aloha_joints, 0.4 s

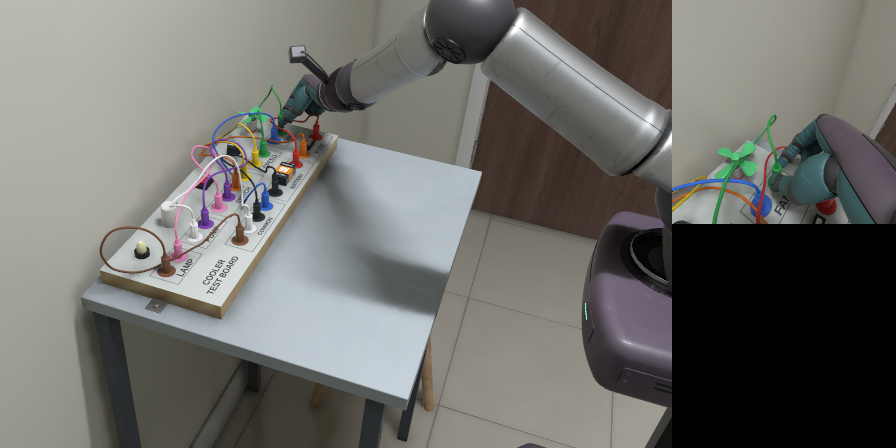R joints -1 63 -38 81 -25 -9 109, 713 -297 881, 59 6 -80, 25 -96 12, 0, tips 14 36 124, 16 58 125, 7 45 63, -10 43 56, -22 42 51. Torso joints 670. Base. Camera 288 787 1534, 22 -76 -61, -94 -32 7
[-0.021, 1.103, -0.671, 1.411, -0.430, -0.151, 1.901, 0.00, 0.014, 0.036, 0.124, 0.016, 0.058, 0.125, 0.007, 0.045, 0.063, -0.010, 0.043, 0.056, -0.022, 0.042, 0.051, 0.670, 0.000, 0.000, 0.000]

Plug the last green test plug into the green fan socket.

[-0.027, 1.130, -0.683, 1.406, -0.409, -0.167, 1.905, 0.01, 0.017, 0.054, 0.118, 0.019, 0.041, 0.119, 0.007, 0.045, 0.063, -0.010, 0.043, 0.056, -0.022, 0.042, 0.052, 0.670, 0.000, 0.000, 0.000]
